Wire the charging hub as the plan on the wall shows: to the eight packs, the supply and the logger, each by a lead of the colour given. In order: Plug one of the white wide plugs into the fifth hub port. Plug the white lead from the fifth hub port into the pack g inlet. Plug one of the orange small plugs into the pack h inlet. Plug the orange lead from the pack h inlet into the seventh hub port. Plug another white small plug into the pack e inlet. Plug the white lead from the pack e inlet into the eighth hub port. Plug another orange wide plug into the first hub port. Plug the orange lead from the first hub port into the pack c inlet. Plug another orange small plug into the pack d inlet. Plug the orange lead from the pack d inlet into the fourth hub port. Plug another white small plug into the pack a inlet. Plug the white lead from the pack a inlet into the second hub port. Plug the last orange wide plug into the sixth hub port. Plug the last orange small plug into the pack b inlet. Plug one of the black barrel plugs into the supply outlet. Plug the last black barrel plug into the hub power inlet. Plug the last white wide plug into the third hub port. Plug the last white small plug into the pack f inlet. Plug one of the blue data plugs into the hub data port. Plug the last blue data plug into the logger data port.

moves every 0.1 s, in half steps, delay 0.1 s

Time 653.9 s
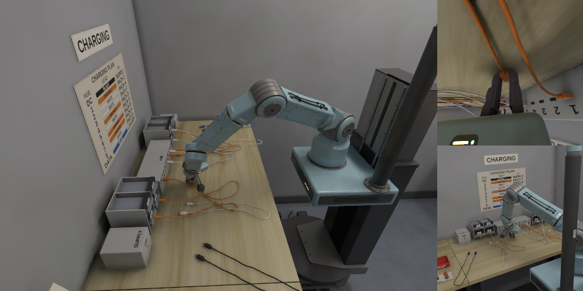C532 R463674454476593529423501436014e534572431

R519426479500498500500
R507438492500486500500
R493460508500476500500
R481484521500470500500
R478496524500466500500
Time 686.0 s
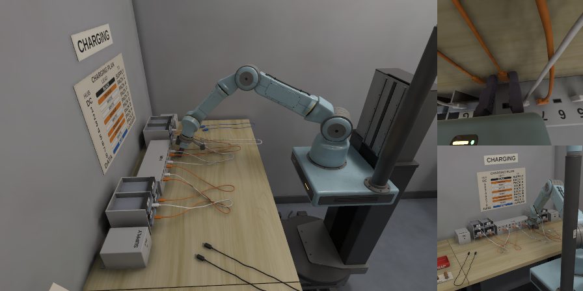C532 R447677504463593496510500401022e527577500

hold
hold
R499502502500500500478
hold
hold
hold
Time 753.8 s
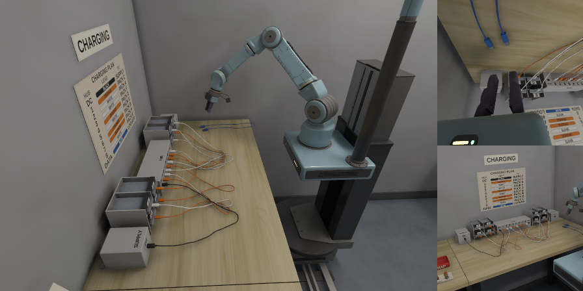C532 R485649573467593483547500412021e565552569

R509558505501492498500
R491560495501496498500
R485552490
R488540493
R493520495
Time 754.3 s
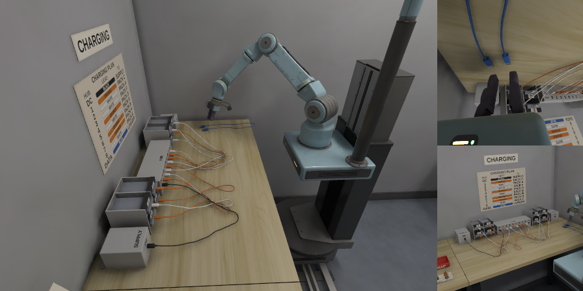C532 R485662572468593481551500414021e561559573

hold
hold
R496512499500502500500
R491524495
R488530493498502499500
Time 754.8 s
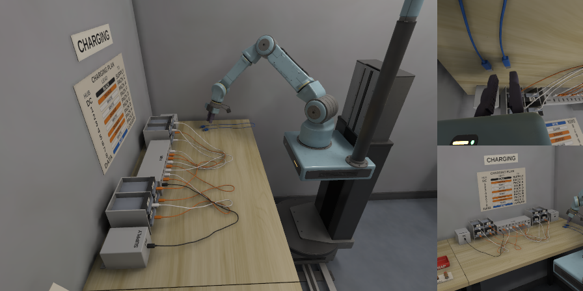C532 R484666572468593482550500413021e559561573

R490528494
R491530495
R490530494
R490528494
R491524495
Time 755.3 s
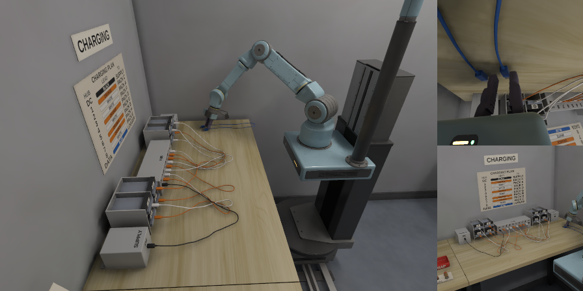C532 R480674570468593481549499413021e553569574

R494512500
R497504503
hold
hold
R500500500500500500479
hold
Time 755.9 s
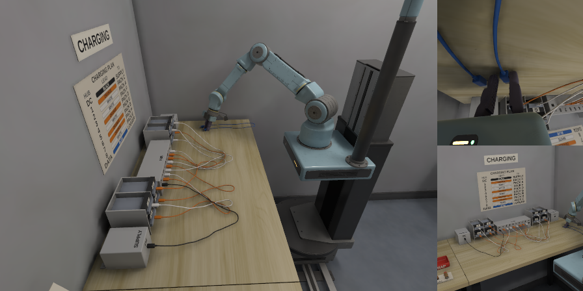C532 R479676570468593481549499413021e552570574

hold
hold
hold
hold
hold
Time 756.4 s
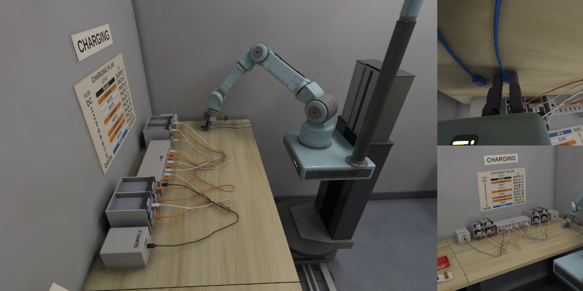C532 R479676570468593481549499413013e552570574

hold
R507480505
R515458510
R523438513
R524428511
R517428500500502500500
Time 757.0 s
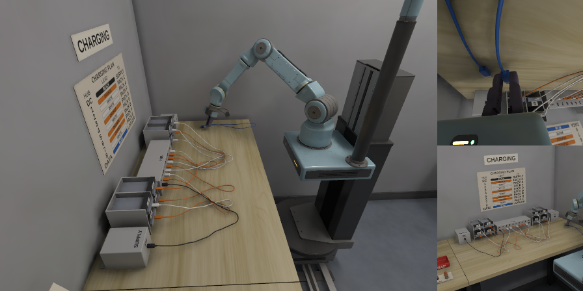C532 R482668572468593482549500413013e557564573

R506436483500506500500
R483464450500512500500
R461488423500516500500
R451500409500518500500
R453500411500518500500
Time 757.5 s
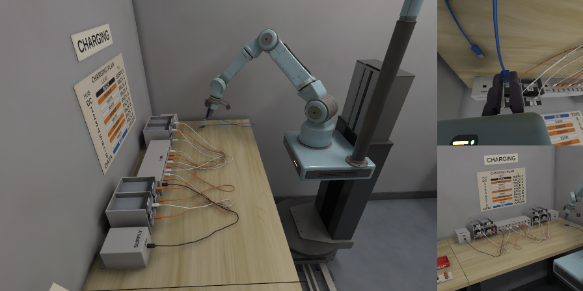C532 R481655562466593484542500409013e557553563

R453500411500518500500
R450500406500520500500
R452500407502520501500
R453500409502518501500
R454500412500518500500
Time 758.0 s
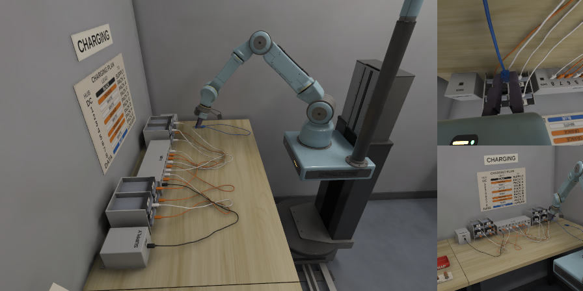C532 R467655537464593491524500403013e544551540

R451500409500520500500
R454500412502518501500
R457502417502516501500
R462508436500514500500
R470518456500510500500
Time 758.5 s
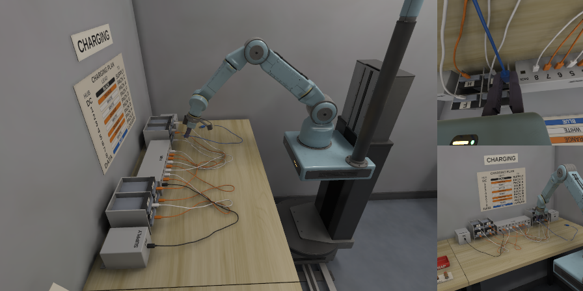C532 R454656512463593499506501400013e534556511

R476522478
R481524488499502502500
R481528495
R482530495
R485528499
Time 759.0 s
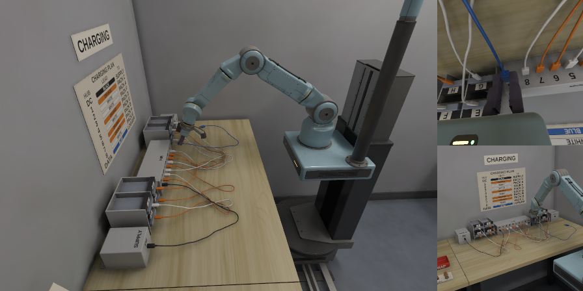C532 R447662507463593500502501400013e529564507

R487524501
R493516502
hold
R500498500
hold
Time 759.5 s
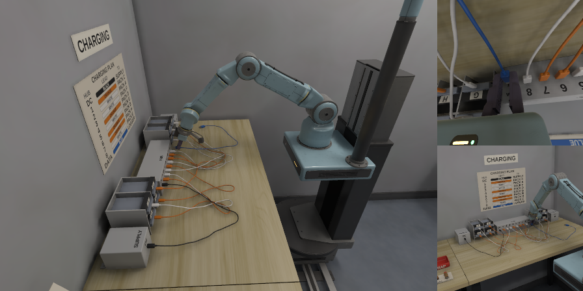C532 R445667507463593500502500400013e527567507

hold
hold
R498500499501500498500
R494500500
R490502498
R490502498
